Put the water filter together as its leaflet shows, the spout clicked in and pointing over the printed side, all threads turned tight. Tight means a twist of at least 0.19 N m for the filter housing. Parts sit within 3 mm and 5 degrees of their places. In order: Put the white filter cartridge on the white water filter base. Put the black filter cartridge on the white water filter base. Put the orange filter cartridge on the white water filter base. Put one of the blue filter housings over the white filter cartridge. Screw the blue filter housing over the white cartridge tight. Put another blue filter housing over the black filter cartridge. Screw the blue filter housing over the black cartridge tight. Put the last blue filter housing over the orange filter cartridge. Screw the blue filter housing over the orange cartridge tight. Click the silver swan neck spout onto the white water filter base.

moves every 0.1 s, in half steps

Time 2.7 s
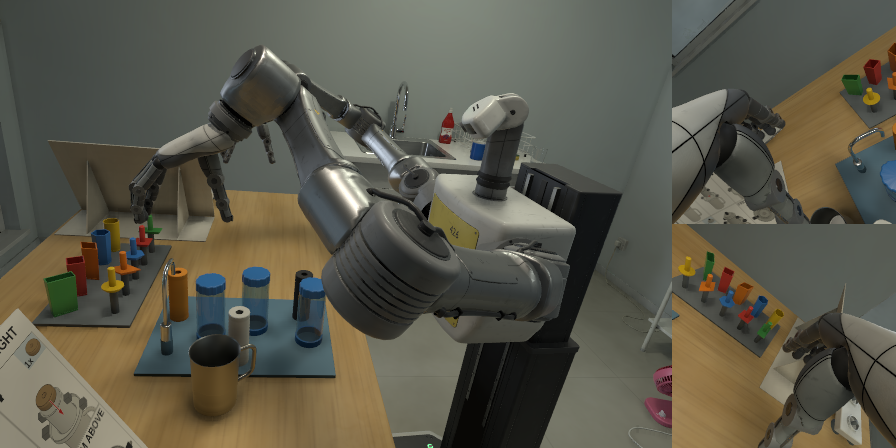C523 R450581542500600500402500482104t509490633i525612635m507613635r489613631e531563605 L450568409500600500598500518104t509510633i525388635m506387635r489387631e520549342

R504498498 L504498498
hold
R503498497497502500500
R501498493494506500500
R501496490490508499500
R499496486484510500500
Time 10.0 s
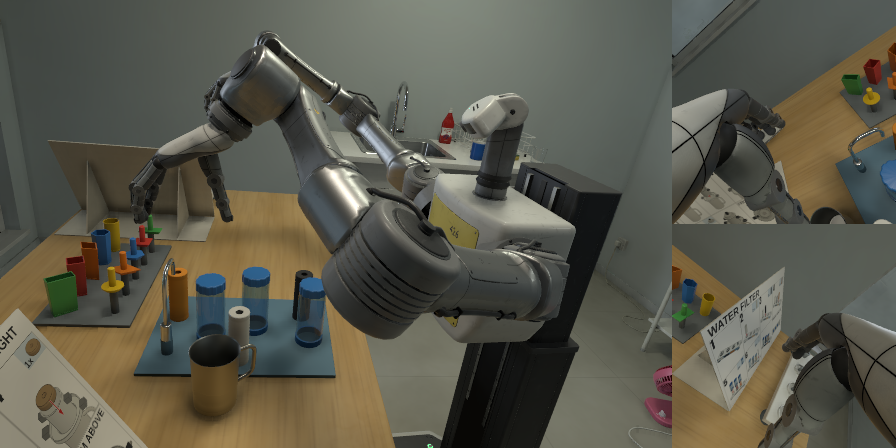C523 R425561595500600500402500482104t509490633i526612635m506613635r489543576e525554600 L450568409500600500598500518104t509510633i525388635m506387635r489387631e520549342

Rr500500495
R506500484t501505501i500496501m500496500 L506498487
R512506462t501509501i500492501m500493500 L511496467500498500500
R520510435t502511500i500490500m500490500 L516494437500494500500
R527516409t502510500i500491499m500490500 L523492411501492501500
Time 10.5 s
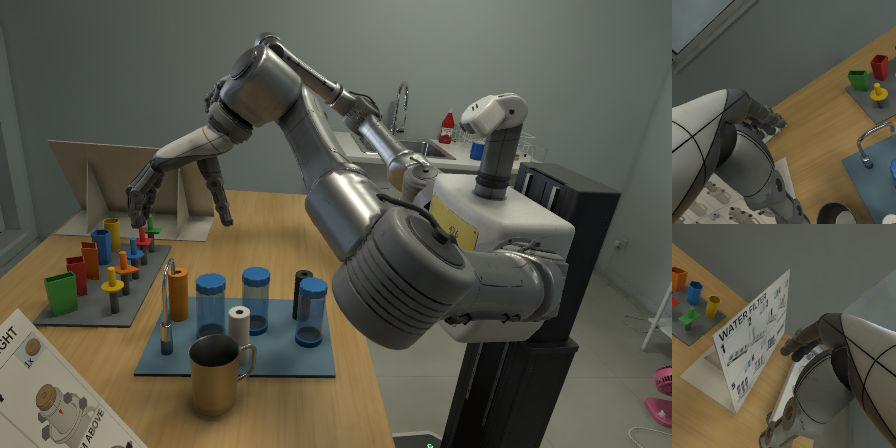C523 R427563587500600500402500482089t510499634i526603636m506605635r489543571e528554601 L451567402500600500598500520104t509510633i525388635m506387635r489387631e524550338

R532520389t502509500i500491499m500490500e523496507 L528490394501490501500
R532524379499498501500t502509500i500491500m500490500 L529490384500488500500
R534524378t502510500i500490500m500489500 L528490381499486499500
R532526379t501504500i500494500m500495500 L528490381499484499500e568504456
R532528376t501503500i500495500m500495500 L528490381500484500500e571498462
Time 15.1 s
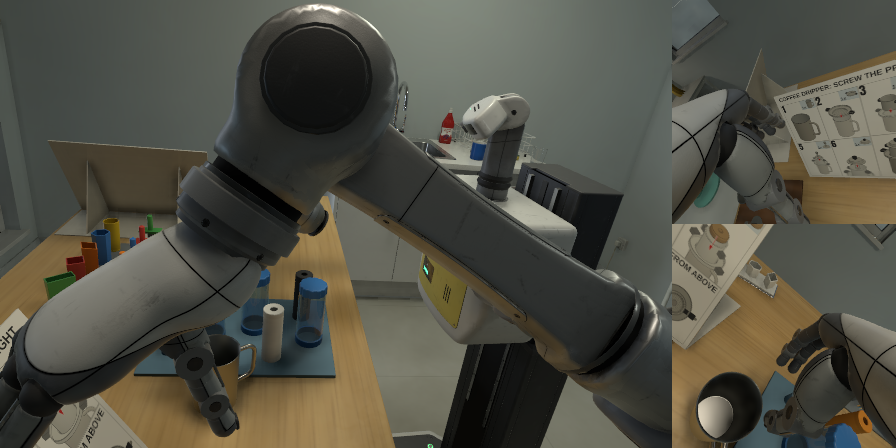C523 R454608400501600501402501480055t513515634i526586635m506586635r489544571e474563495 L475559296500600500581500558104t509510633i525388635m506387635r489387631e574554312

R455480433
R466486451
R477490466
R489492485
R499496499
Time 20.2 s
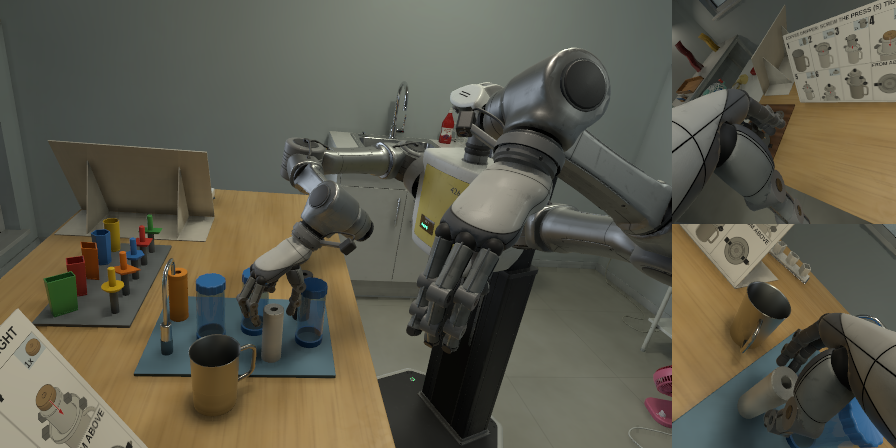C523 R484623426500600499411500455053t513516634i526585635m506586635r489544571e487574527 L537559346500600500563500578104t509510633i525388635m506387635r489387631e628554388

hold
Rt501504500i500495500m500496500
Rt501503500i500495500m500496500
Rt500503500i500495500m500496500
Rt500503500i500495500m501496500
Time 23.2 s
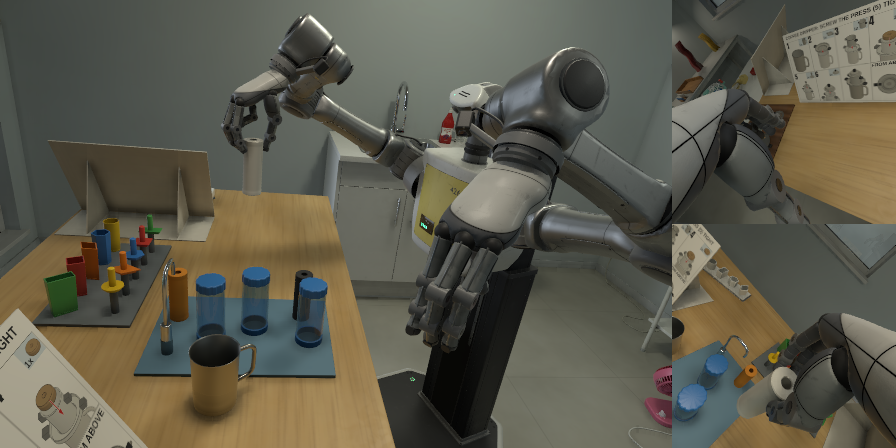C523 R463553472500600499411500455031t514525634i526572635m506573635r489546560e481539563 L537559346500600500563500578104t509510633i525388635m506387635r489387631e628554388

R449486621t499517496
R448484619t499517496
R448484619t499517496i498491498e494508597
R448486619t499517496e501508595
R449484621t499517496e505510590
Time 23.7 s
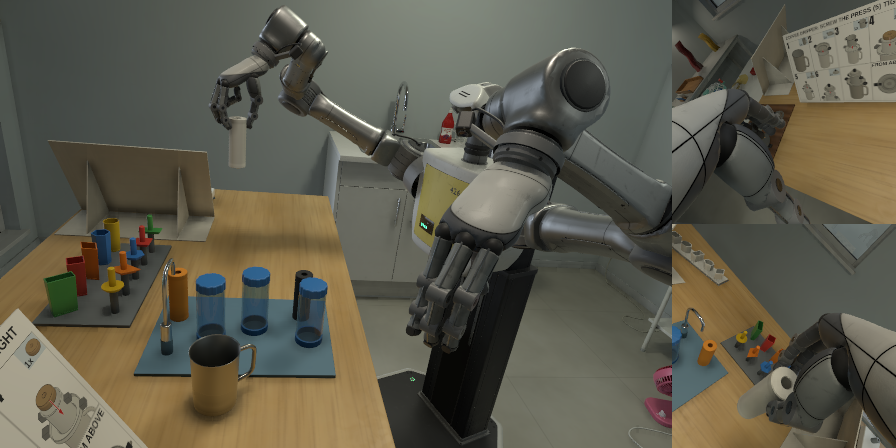C523 R448549504500600499411500455032t514525634i525573635m506573635r489546560e478542592 L537559346500600500563500578104t509510633i525388635m506387635r489387631e628554388

R449484621t499517496
R449484618t499517496
R449484618t499517496
R450484619t499517496
R449484621t498517496
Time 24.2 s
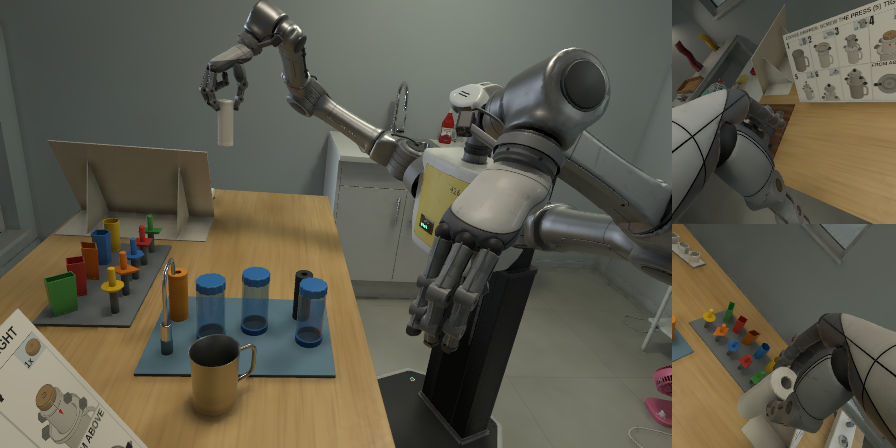C523 R434545537501600500411501455032t514525634i525573635m506573635r489546560e482545615 L537559346500600500563500578104t509510633i525388635m506387635r489387631e628554388

R450484619t498517496e523504558
R449488618t498517496e524504554
R450490619t498517496e521508545
R449496621t498517496e519510539
R448500619t498517496e518512534
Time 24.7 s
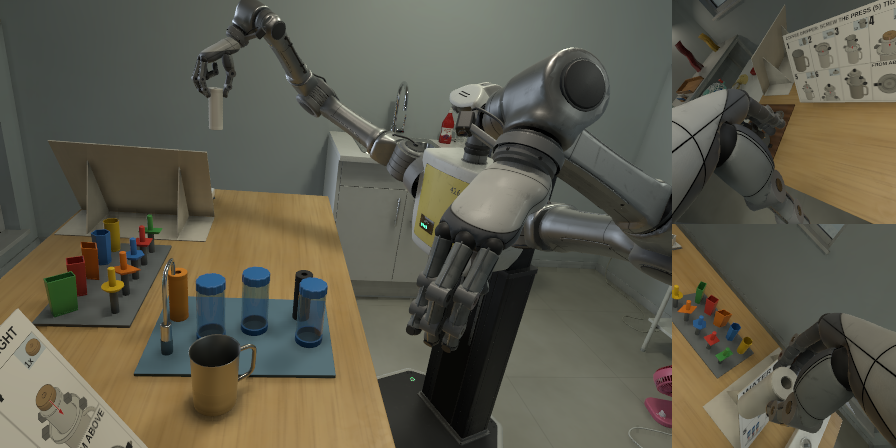C523 R419543569501600500411501455032t514525634i525573635m506573635r489546560e488547630 L537559346500600500563500578104t509510633i525388635m506387635r489387631e628554388

R449506618t498517496e514510529
R452512618t498517496e514508526
R453520616t498517496
R452528615t498517496
R453542610t497517496
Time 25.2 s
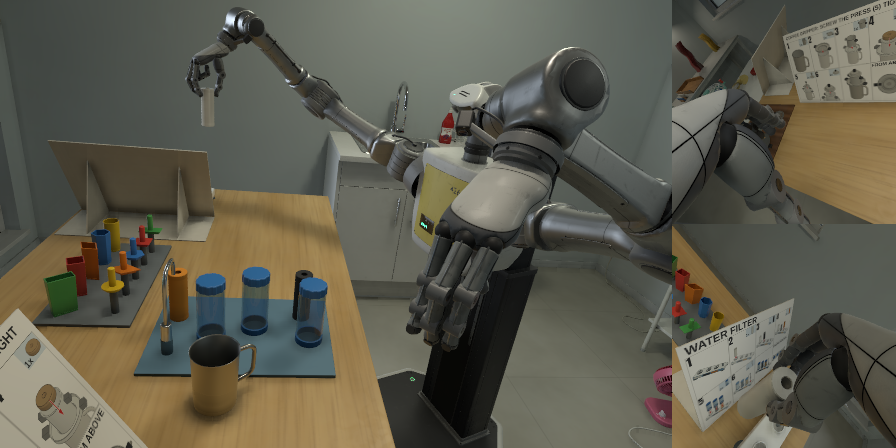C523 R405549601501600499411501455032t514525634i525573635m506573635r489546560e492550638 L537559347500600500563500578104t509510633i525388635m506387635r489387631e628554388

R455552605t497517496
R459566597t497517496
R463580590t497517496
R469594577t497517496
R474604565t497517496e513532525
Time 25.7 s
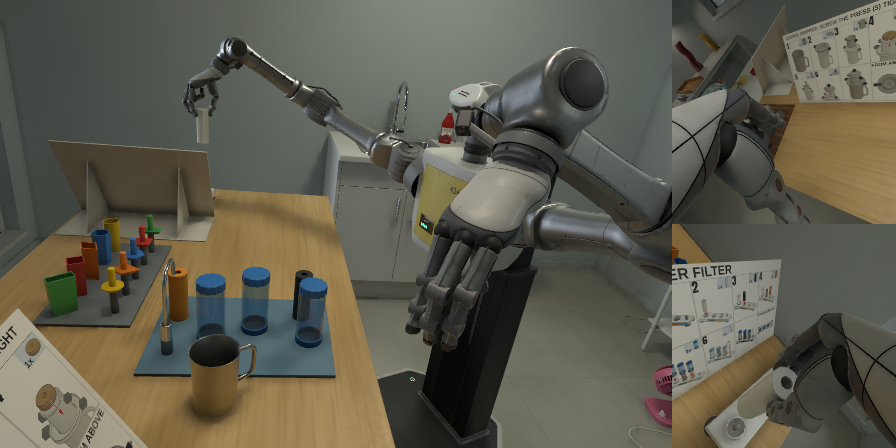C523 R394571626501600500411501455032t514525634i525573635m506573635r489546560e493557643 L537559347500600500563500578104t509510633i525388635m506387635r489387631e628554388

R480612549t497517496
R488616535t497517496
R494614522t497517496
R498602511t496517496
R502578504t496517496
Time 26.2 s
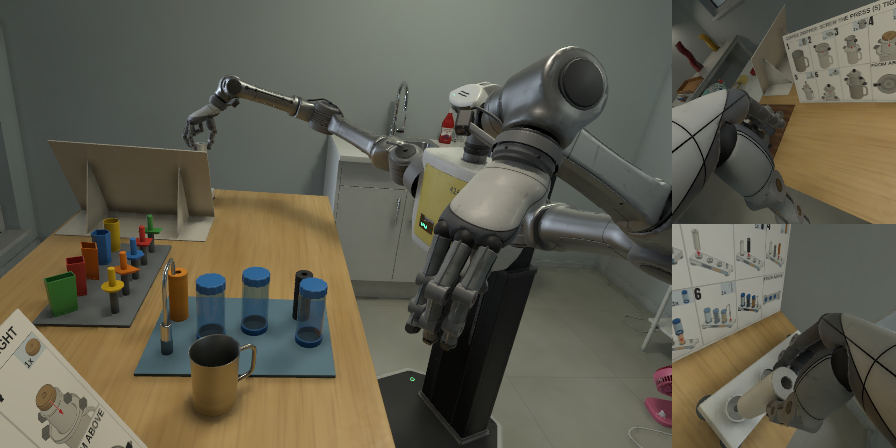C523 R391602634501600500411501455032t514525634i525573635m506573635r489546560e498566650 L537559347500600500563500578104t509510633i525388635m506387635r489387631e627554388

R503552500t496517496
R503526500t496517496
Rt496517496
Rt496517496
Rt496517496
Rt496517496
Rt496517496
R504496498t496517496
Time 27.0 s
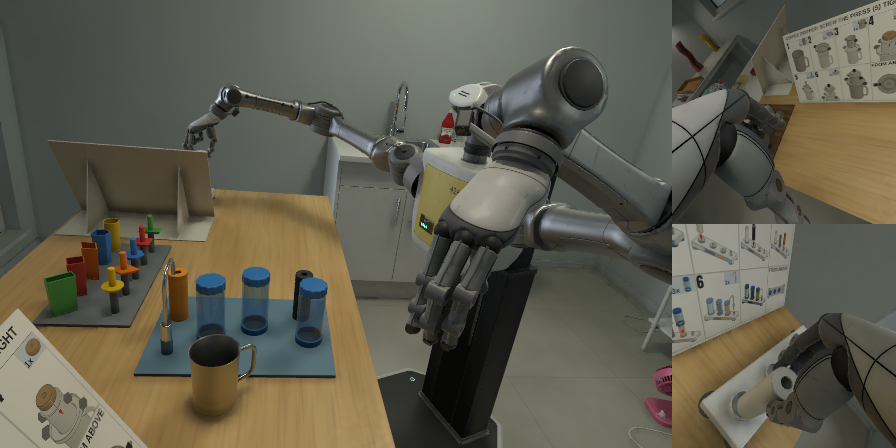C523 R391607634501600500411501455032t514525634i525573635m506573635r489546560e499568652 L537559347500600500563500578104t509510633i525388635m506387635r489387631e627554388

R505496497t495517496
Rt495517496
Rt495517496m501493498
R503498500t495517496
Rt495517496
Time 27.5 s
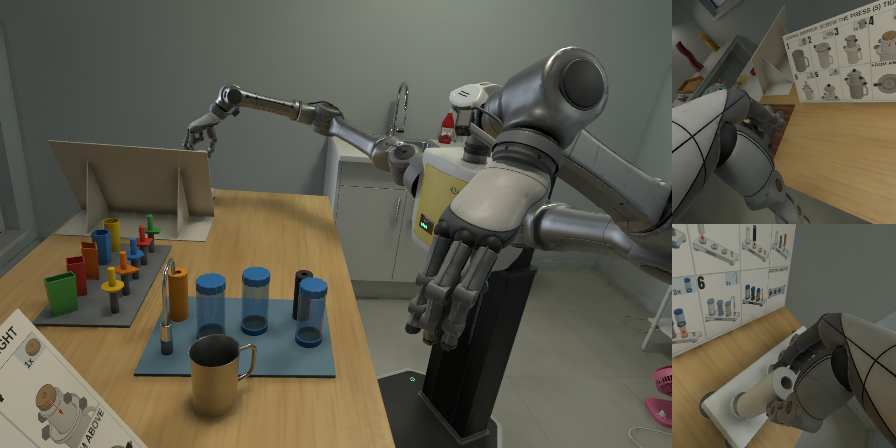C523 R391607633501600500411501455032t514525634i525573635m507574635r489546560e499568652 L537559347500600500563500578104t509510633i525388635m506387635r489387631e627554388

R501498499t495517496
R500502497t495517496
R496504496t495517496
R496506496t495517496
R496506496499500501500t495517496
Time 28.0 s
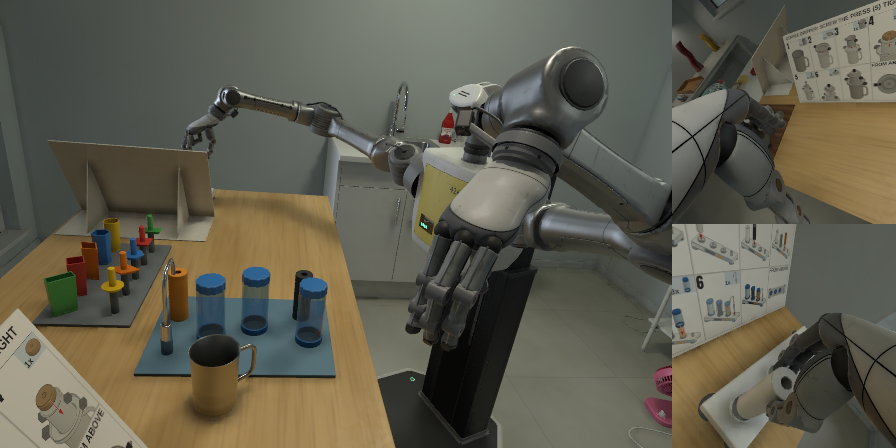C523 R390608633501600500411501455032t514525634i525573635m508574635r489546560e498569651 L537559347500600500563500578104t509510633i525388635m506387635r489387631e627554388

R499508499t495517496
R503508500t495517496
R504508501t495517496m499493498
R503508500t495517496
R503508500t495517496
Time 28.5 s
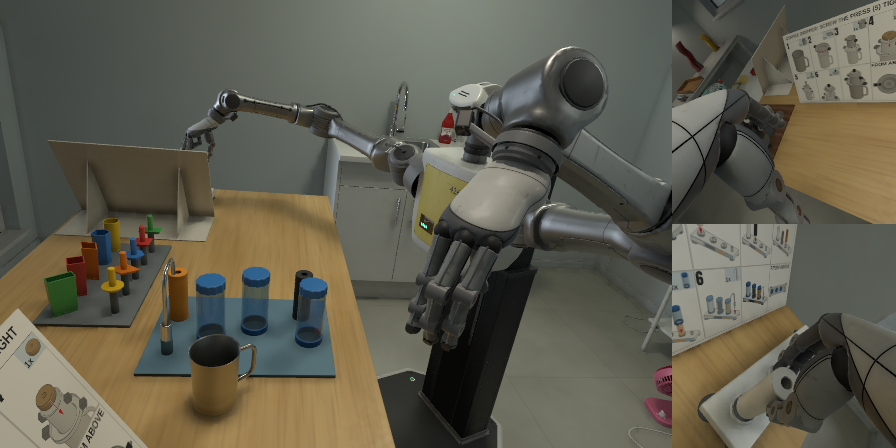C523 R389611632500600499411500455032t514525634i525573635m507573635r489546560e498570651 L537559347500600500563500578104t509510633i525388635m506387635r489387631e627554388

R503510500t495517496
R503508500t495517496
R503508500t494517496
R503508500t494517496
R503510500t494517496
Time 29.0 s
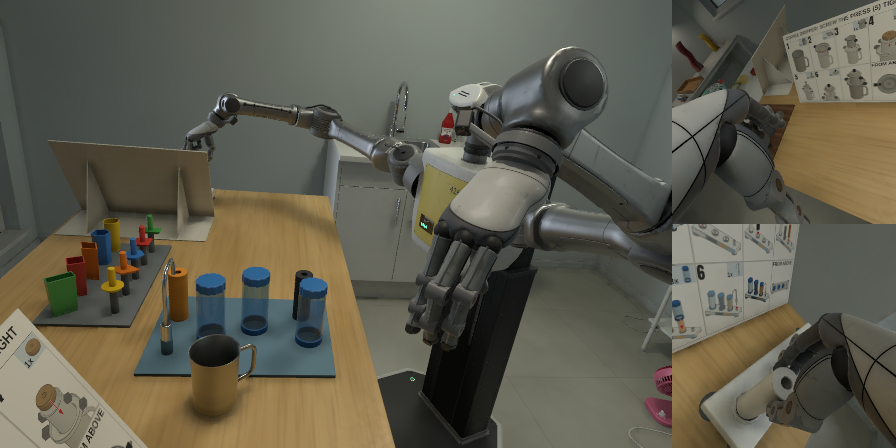C523 R389614632500600500411500455032t514525634i525573635m507573635r489546560e498571652 L537559347500600500563500578104t509510633i525388635m506387635r489387631e627554388

R503510500t494517496e496496496
R503508500t494517496i499491498e496498496
R503506500t494517496
R503508500t494517496
R501508501t494517496
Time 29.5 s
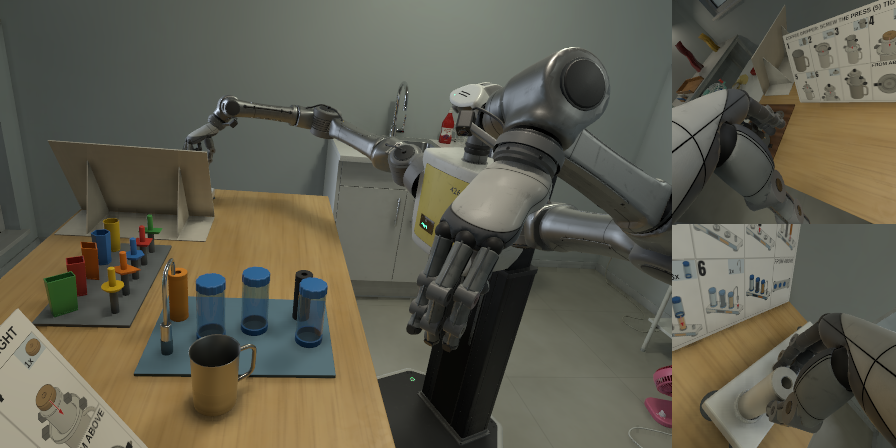C523 R389616632500600499411500455032t514525634i526572636m507573635r489546560e498571652 L537559347500600500563500578104t509510633i525388635m506387635r489387631e627554388

R501508501t494517496
Rt494517495
Rt494517495
R501500501500500500500t494517495
Rt494517496
R501500501t494517496
Rt494517496
Rt494517496
R503498500t493517496
Rt493517496
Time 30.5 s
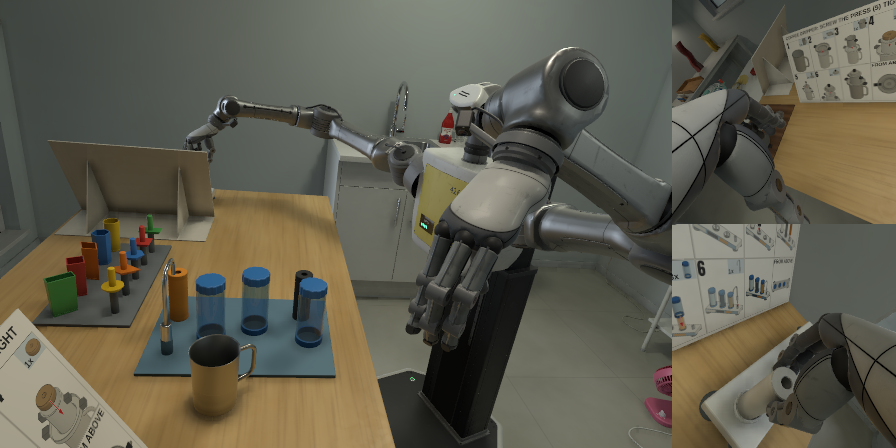C523 R389616632500600499411500455032t514525633i526572636m507573635r489546560e498571652 L537559347500600500563500578104t509510633i525388635m506387635r489387631e627554388

R501498501t493517496
Rt493517496
R503500500t495512497i499494498m500496498
R503504500500502500500t498503500i500498500m500499500
R503508500500504500500t500499500i500501500m500501500
R503508500
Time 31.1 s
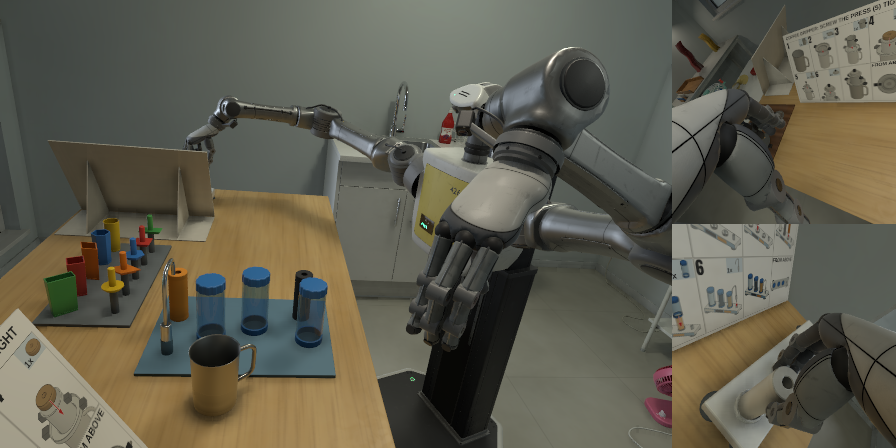C523 R389617632500600499410500457035t514523634i526573636m507574635r489546560e499571652 L537559347500600500563500578104t509510633i525388635m506387635r489387631e627554388

R501506501501504499500i500501500m500501500
Rt500499500i500501500m500501500
R503492500500502500500t500497500i500504500m500504500
R503470500500498500500t499493500i500509500m500508500r500499504
R504444498500492500500t499492500i500511500m500509500r500497507
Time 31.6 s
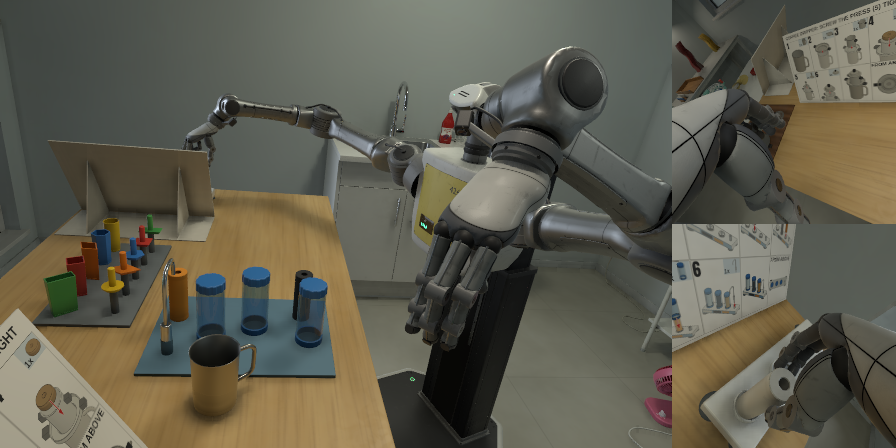C523 R389613632501600500410500457047t513518634i526581636m507581635r489546562e498570652 L537559347500600500563500578104t509510633i525388635m506387635r489387631e627554388

R508414491t499495500m500507500r500497507
R514394481t500499500r500499506
R525388463r500500504
R536392444r500500503
R545406428
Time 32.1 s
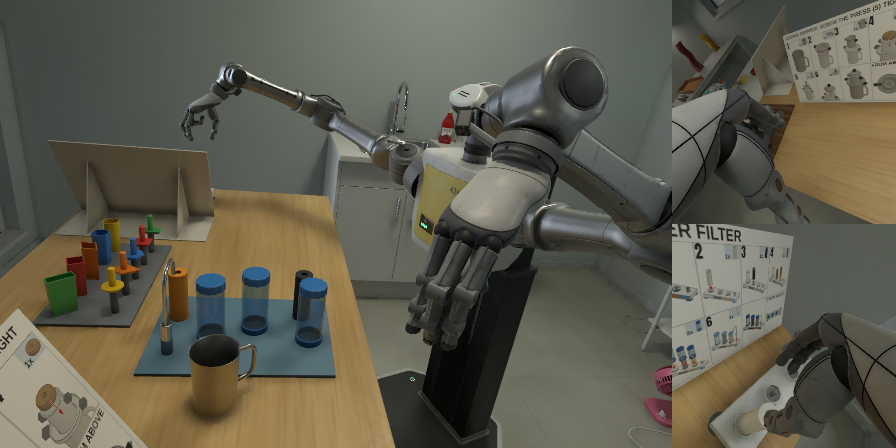C523 R394588624500600500411500455054t513516634i526586636m507586635r489543570e499563650 L537559347500600500563500578104t509510633i525388635m506387635r489387631e627554388

R554422415
R561440404e511476502
R566454398
R570466394
R570478391
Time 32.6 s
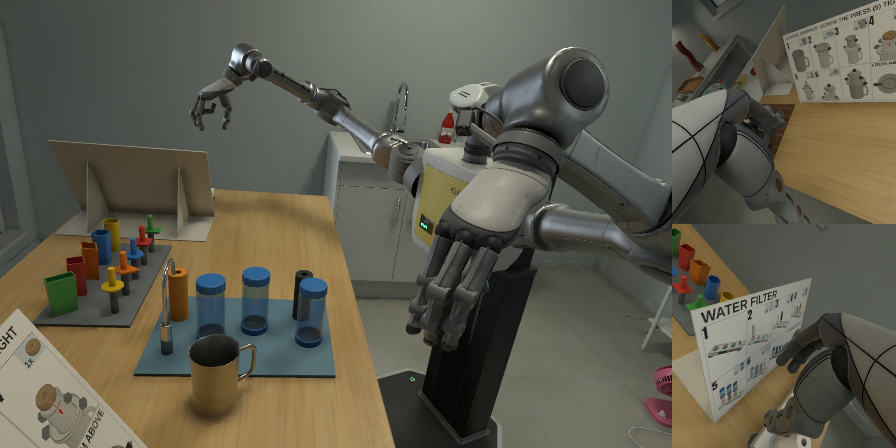C523 R412572595500600501410500456054t513516634i526586636m507586635r489543571e502557652 L537559347500600500563500578104t509510633i525388635m506387635r489387631e627554388

R567488391
R569494390
R570500388
R570502391e470496468
R570506391e465496461
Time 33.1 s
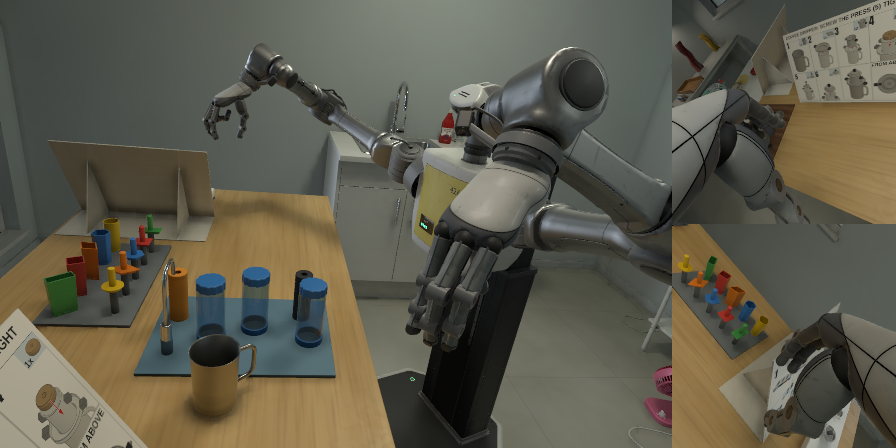C523 R431572565500600500410500456054t513516634i526586636m507586635r489543571e498557647 L537559347500600500563500578104t509510633i525388635m506387635r489387631e627554388

R570510391e459498453
R570514391
R569516393
R567516394
R570516394
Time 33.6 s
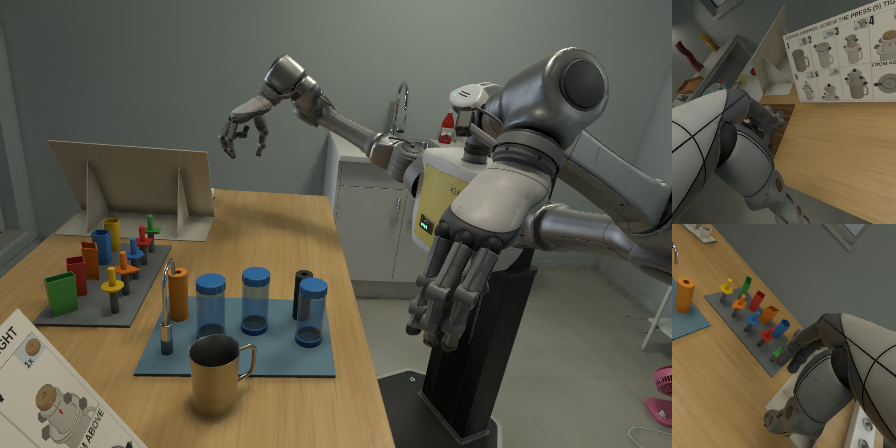C523 R450576534500600500410500456054t513516634i526586636m507586635r489543571e486557632 L537559346500600500563500578104t509510633i525388635m506387635r489387631e627554388

R570514394
R569514393e457492401
R567516394e464490393
R569516395e469492387
R569514395
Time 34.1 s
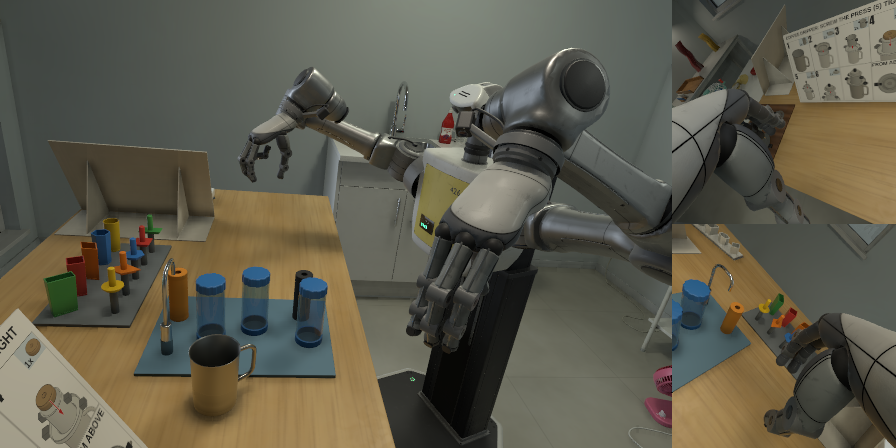C523 R468580504500600500410500456054t513516634i526586636m507586635r489543571e475555604 L537559346500600500563500578104t509510633i525388635m506387635r489387631e628554388

R569514395
R569516395500500500500
R569518395
R566526398
R561538407e518490398
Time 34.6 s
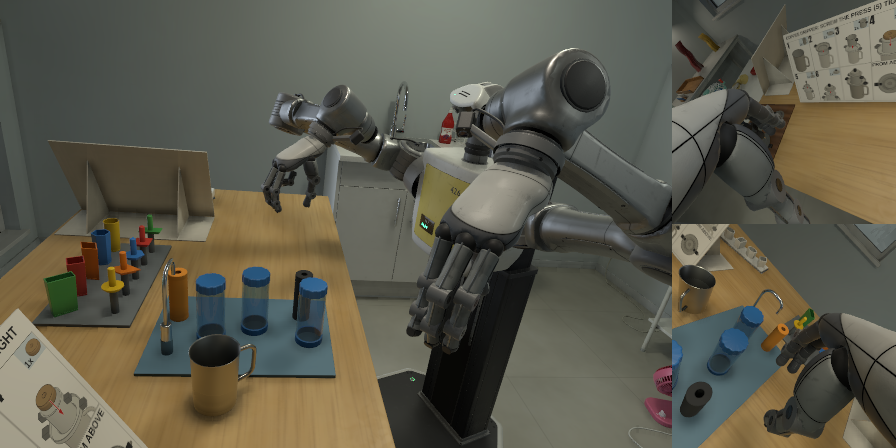C523 R487587474501600501410501456054t513516634i526586636m507586635r489543571e474553569 L537559346500600500563500578104t509510633i525388635m506387635r489387631e628554388

R552556423e519490421
R540572442e512516436
R526586464
R514590481
R507574493
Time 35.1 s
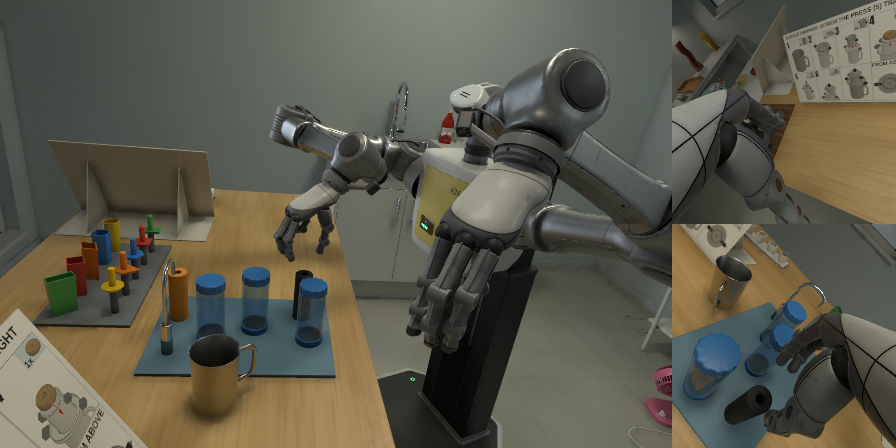C523 R495608462500600501410501456054t513516634i526586636m507586635r489543571e476559553 L537559346500600500563500578104t509510633i525388635m506387635r489387631e627554388

R504550501
R503524505
R502506504
hold
hold
hold
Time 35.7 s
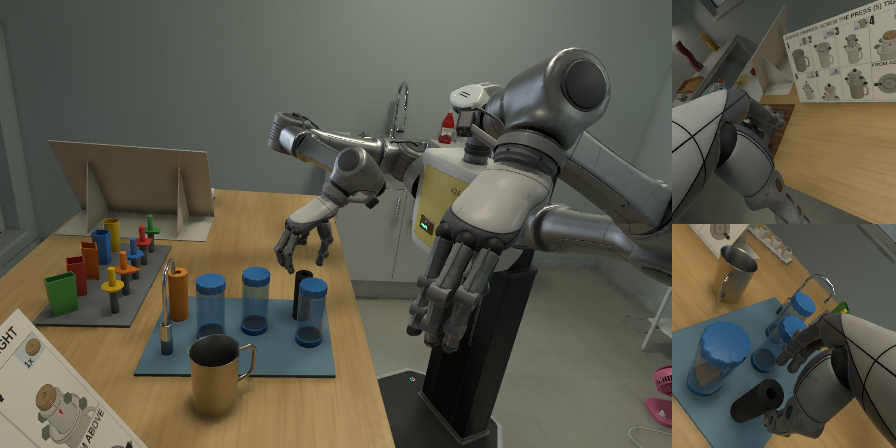C523 R495613461500600500410501456054t513516634i526586636m507586635r489543571e475563552 L537559346500600500563500578104t509510633i525388635m506387635r489387631e627554388

hold
R500498506
R499498507
hold
hold
R501502501
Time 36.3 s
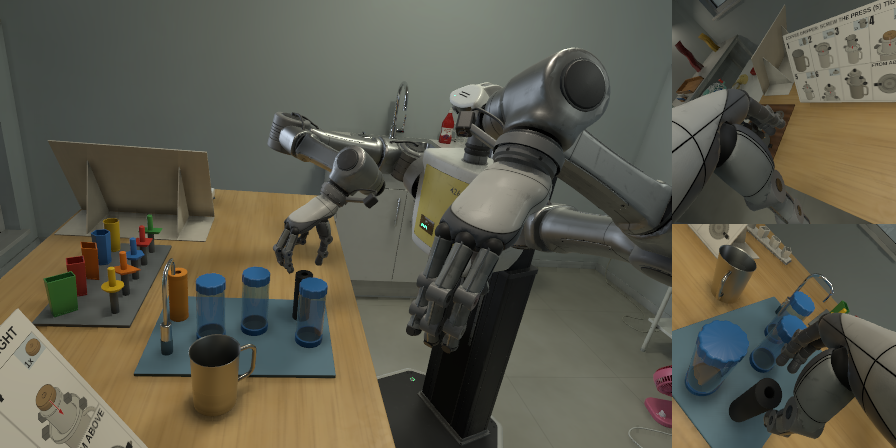C523 R495613462500600500410501456054t513516634i526586636m507586635r489543571e475563553 L537559346500600500563500578104t509510633i525388635m506387635r489387631e627554388

R504518501
R504536501
R503542503499498501500
R500536503
R500520503
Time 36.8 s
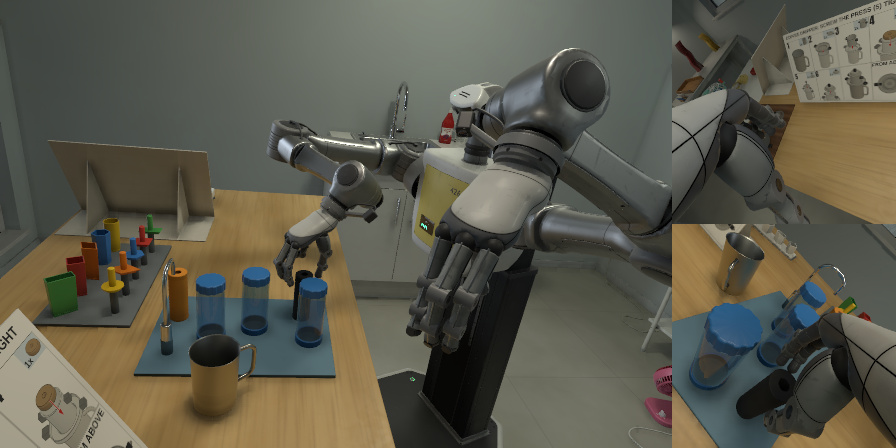C523 R496621462500600500411500455054t513516634i526586636m507586635r489543571e474569552 L537559346500600500563500578104t509510633i525388635m506387635r489387631e627554388

hold
hold
R502498504
hold
Rt501503500i500496499m500497500
Rt501505500i500495499m500495500
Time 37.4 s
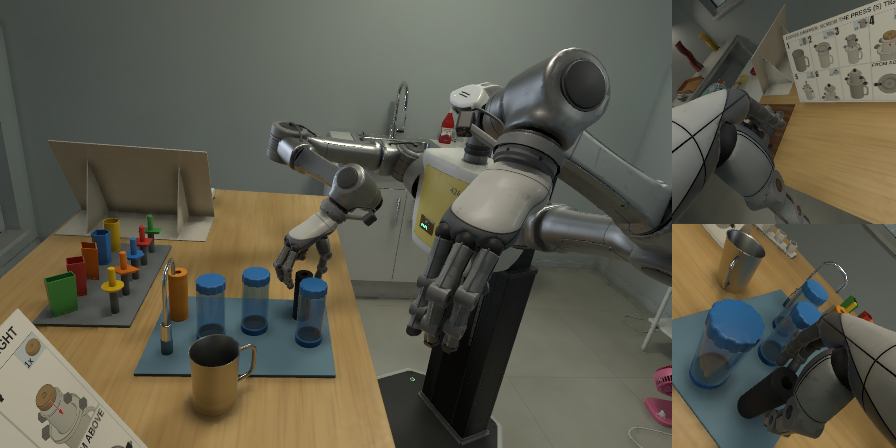C523 R495623462500600500411500455053t513516634i526585635m507585635r489543571e474570552 L537559346500600500563500578104t509510633i525388635m506387635r489387631e627554388

Ri500495500
Rt501504500i500496500m500496500
Rt500503500i500496500m500496500
Rt500503500i500496500m500496500
Rt500503500i500496500m500496500
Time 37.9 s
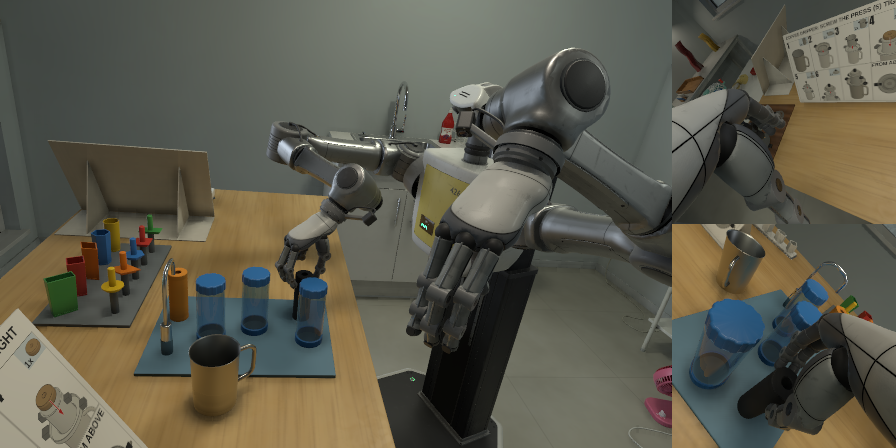C523 R495623462500600500411500455039t514522634i526577635m507578635r489543571e474570552 L537559346500600500563500578104t509510633i525388635m506387635r489387631e627554388

Rt501503500i500496500m500496500
Rt501503500i500496500m500496500
Rt500499500i500496500m500496500
Rt500503500i499500500m500499500
Rt501511498i499498499m500497499r500500498
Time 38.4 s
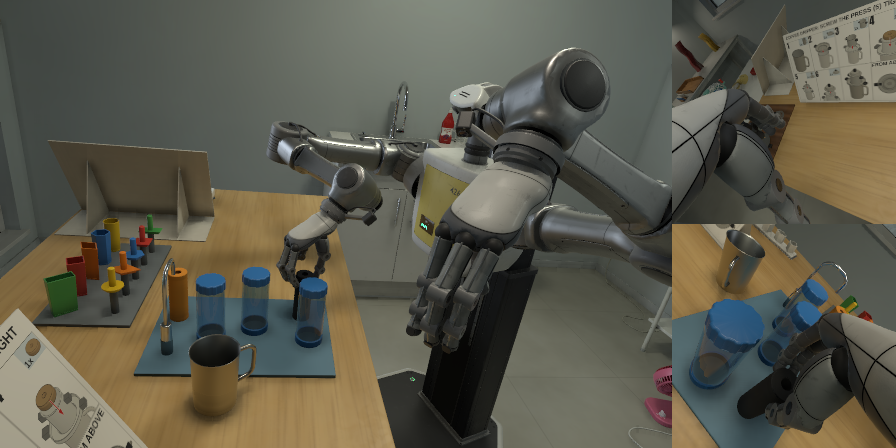C523 R495623462500600500411500455035t514523634i526573635m507574635r489543571e474570552 L537559346500600500563500578104t509510633i525388635m506387635r489387631e627554388

Rt502519496i499495499m500494498r500500497
Rt501518496i499492498m499492497r500500497
R500486503t501515497i499491498r500500497e503490497
R500464503t500511498i499492499m500493498r500500497e503472503
R498436509t500511498i499493499r500500497
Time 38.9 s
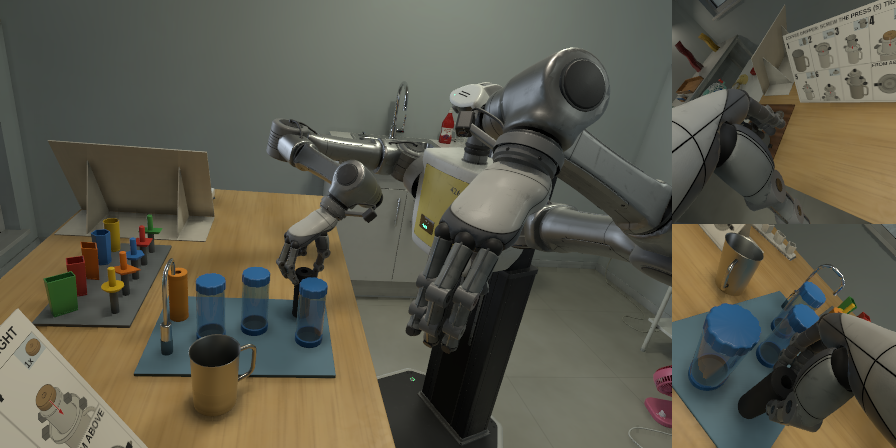C523 R495620462500600500411500455032t515526634i526574635m506574635r489543566e475567552 L537559346500600500563500578104t509510633i525388635m506387635r489387631e628554388

R490410520t500512497r500501497
R481396537t501515497i499493498r500501497
R468396554t501517496i499492498m499492497r500501497
R457404569t501518496i499491498m499491497r500501498
R451416582501502499500t501518496e498458589
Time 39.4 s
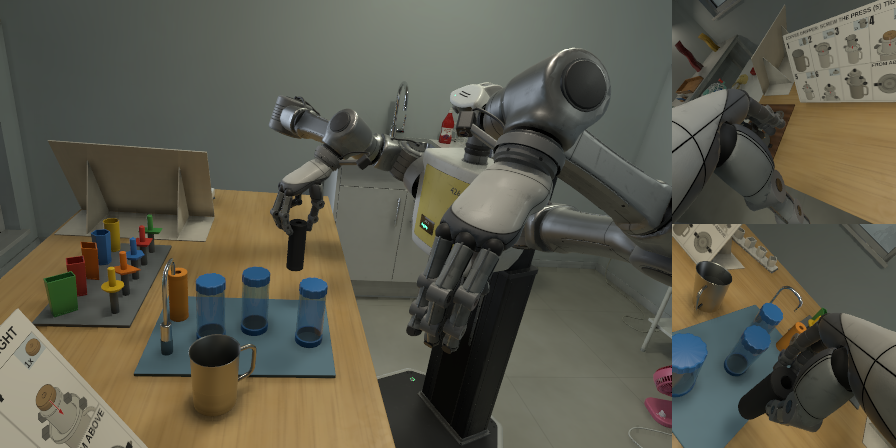C523 R488594473500600499411500455031t515526634i525573635m506573635r489545561e474553567 L537559346500600500563500578104t509510633i525388635m506387635r489387631e627554388

R446428591t501518495r500502499
R442438596t501518495
R439446599t500518495
R437452602t500518496
R437460604t500517496
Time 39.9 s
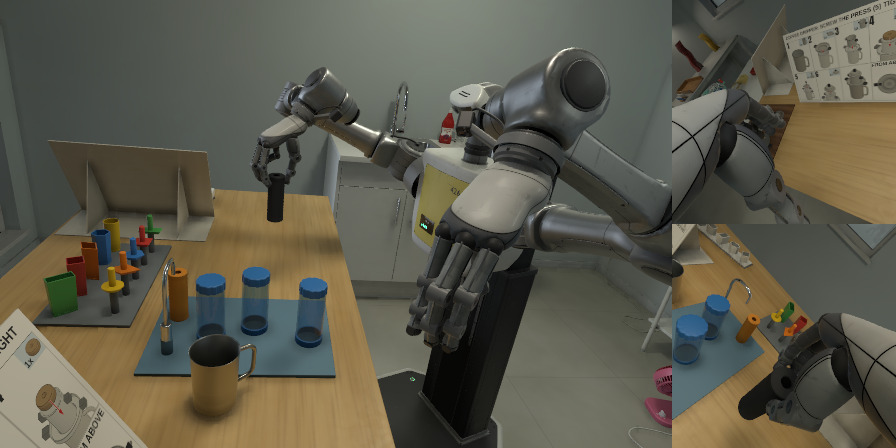C523 R474579496501600500411500455031t515526634i526574636m506573635r489547560e476548596 L537559346500600500563500578104t509510633i525388635m506387635r489387631e628554388

R437464604t500517496e523500601
R435468606t500518495e528502597
R435470606t500518495e531506592
R435474606t500518495e533508586
R434478607500502500500t500517496
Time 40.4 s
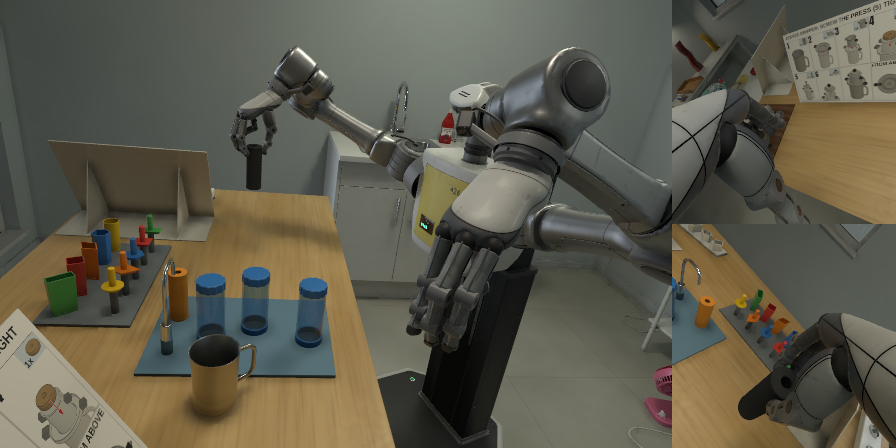C523 R454570527501600500411501455031t515526634i526574636m506573635r489547560e484549624 L537559346500600500563500578104t509510633i525388635m506387635r489387631e628554388

R435480606t500517496
R434482607t499517496
R434482607t499517496m500492497
R437482607500502503500t499518495
R437482607t499518495
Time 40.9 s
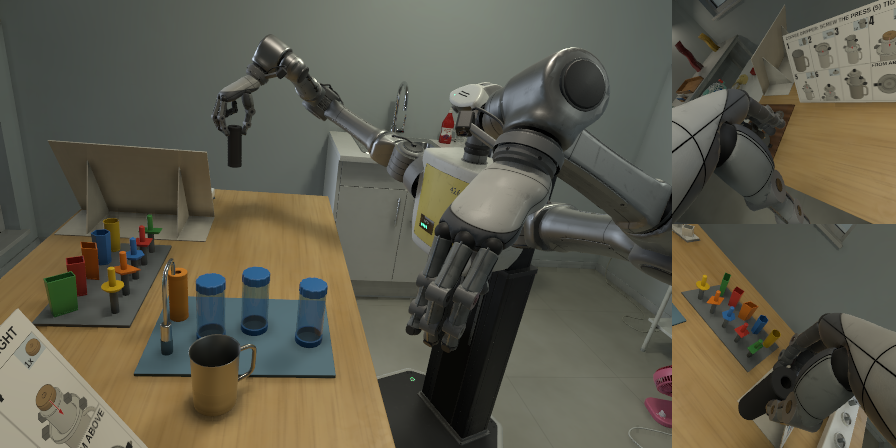C523 R435565557501600499410500456031t515526634i526573636m506573635r489547560e494552641 L537559346500600500563500578104t509510633i525388635m506387635r489387631e628554388

R435482606t499517496e526498528
R435482606t499517496i499491497
R435482606t499517496
R435484606t499518495
R435482606t499518496
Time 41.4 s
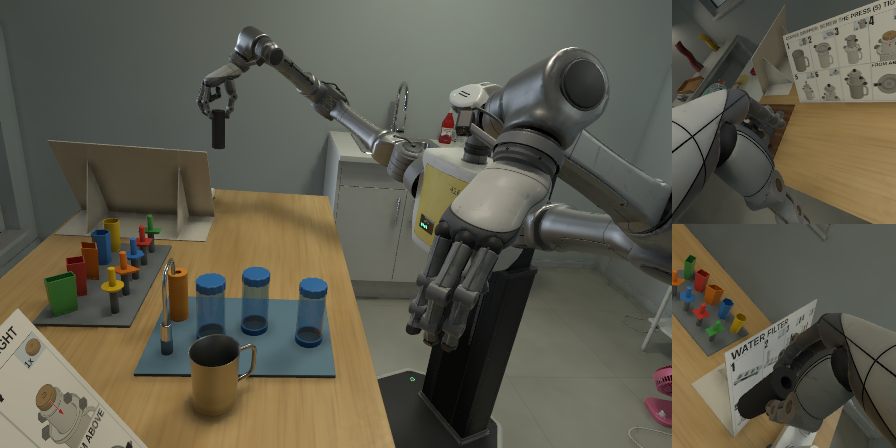C523 R419561583501600499410500456031t515526634i526573635m506573635r489547560e499552647 L537559347500600500563500578104t509510633i525388635m506387635r489387631e627554388

R437486604501502501500t499518496i499491498
R438494603t499518496
R443510591t498518495
R452528575t498518495e487506488
R465546557t498518496
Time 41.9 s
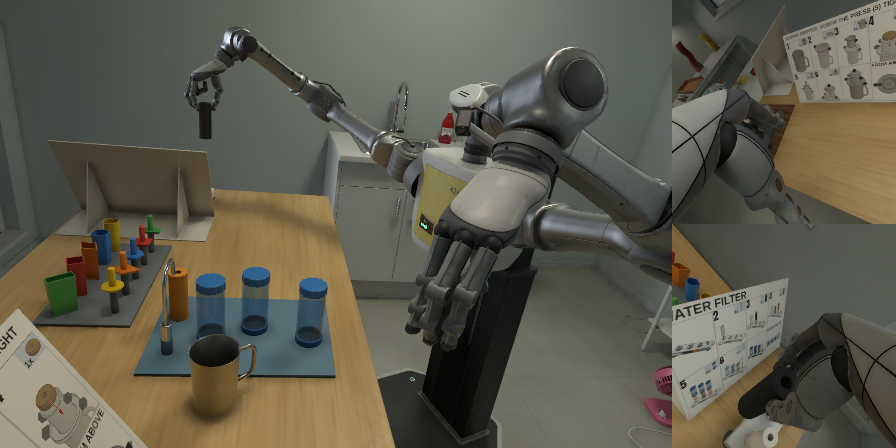C523 R400562612501600499410500457031t515526634i526573635m506573635r489547560e496553644 L537559347500600500563500578104t509510633i525388635m506387635r489387631e627554388

R478564540t498517496
R487570523t498517496
R495558512t498518496
R500536503t498518496
Rt498518495
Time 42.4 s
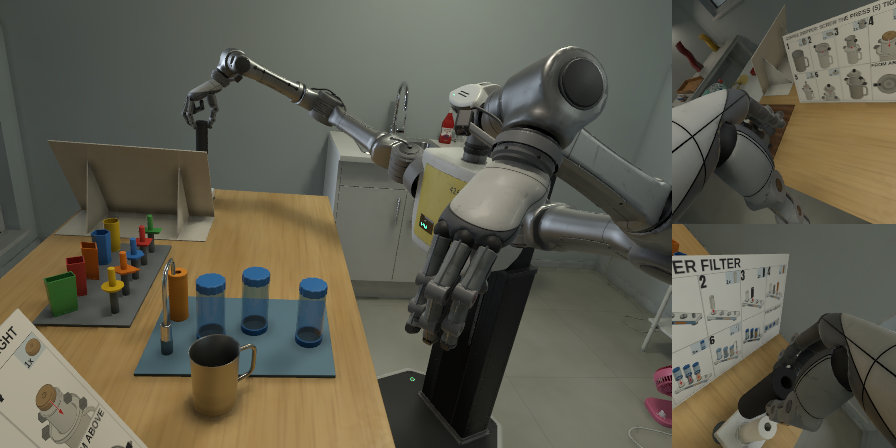C523 R396578618500600500410500457031t514526634i526573635m506573635r489547560e498558648 L537559347500600500563500578104t509510633i525388635m506387635r489387631e627554388

Rt498518495
Rt498518495
R503498500t498518496
Rt498518496 B503497500
Rt498518496 B510488500
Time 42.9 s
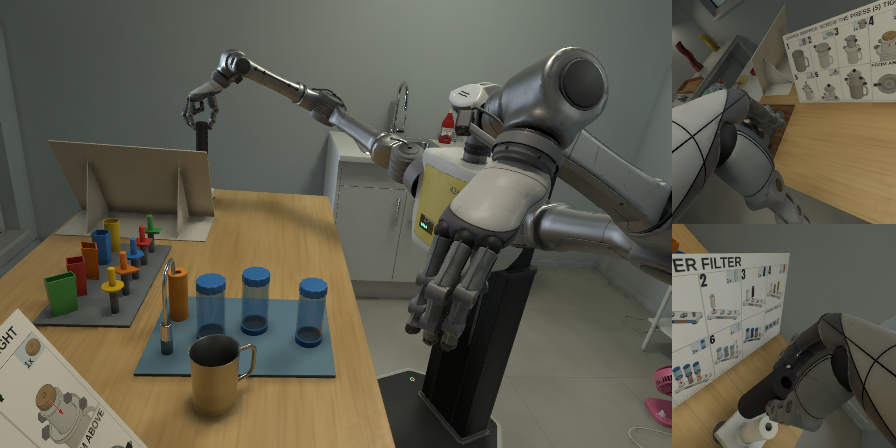C523 R396578618500600500410500457031t514526634i526573635m506573635r489547560e498558649 L537559347500600500563500578104t509510633i525388635m506387635r489387631e627554388

Rt498518495 B520477501
Rt497518495 B529467501
Rt497518495 B533462501
Rt497518496 B533462501
Rt497518496 B529467500
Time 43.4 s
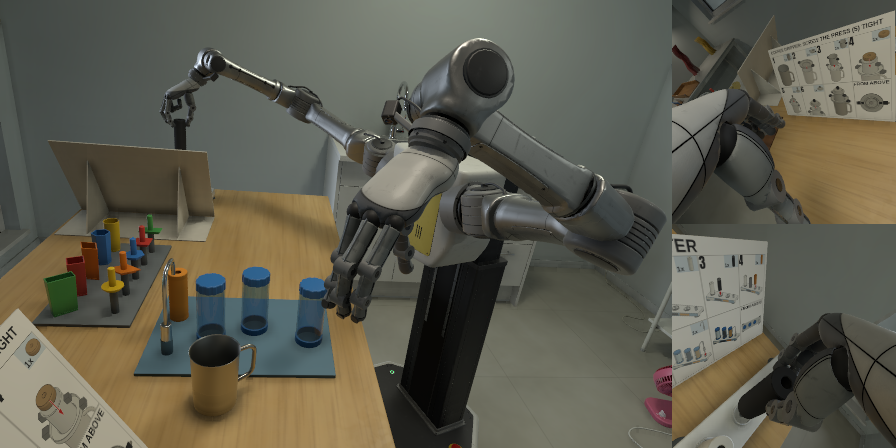C523 R373580627501600500410501457031t515526634i526573635m506573635r489547560e476558657 L514559356500600500562500578104t509510633i525388635m506387635r489387631e606554397

Rt497518496 B522476500
Rt497518495 B511488500
Rt497518495
Rt497518495
Rt497518495
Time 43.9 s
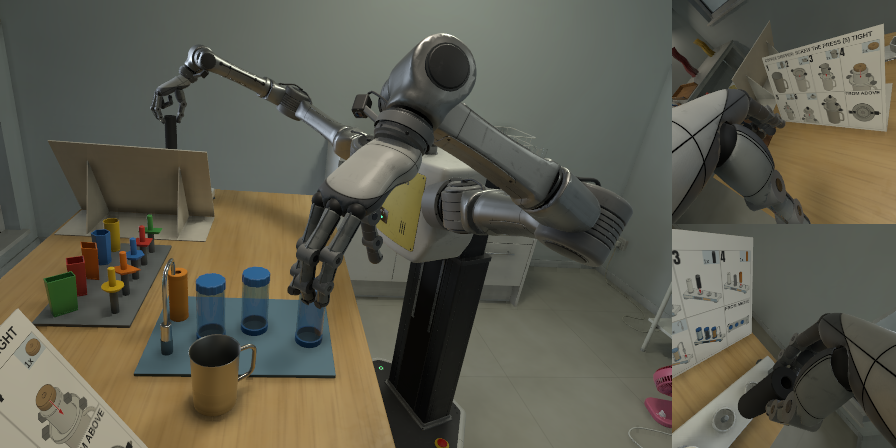C523 R367577630500600500410500457031t515526634i526573635m506573635r489547560e469558661 L509559358500600500562500578104t509510633i525388635m506387635r489387631e599554400

Rt497518496
Rt497518496
Rt497518496
Rt497518495
Rt497518495
